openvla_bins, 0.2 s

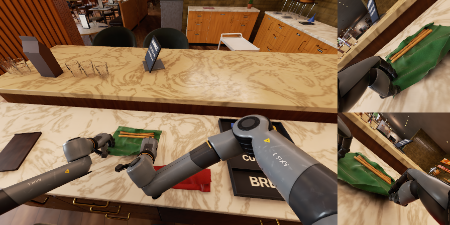R -93 180 652, 3 46 89, 8 -89 45, 0, tips 16 39 124, 24 51 125, 6 51 125, -13 48 121. L -304 185 696, 0 68 74, -9 73 -67, 21, tips 17 -27 124, 25 -65 125, 6 -65 125, -14 -65 121. Base. Head 6 46. Camera 645, 0 -70 -72

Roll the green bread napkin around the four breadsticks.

128 128 128 128 128 128 0 128 128 128 128 128 128 128 128 128 128 128 128 128 128 128 128 128 128 31 128 126 128 128 130 128 128 131 128 128 130 128 128 128 128 128 128
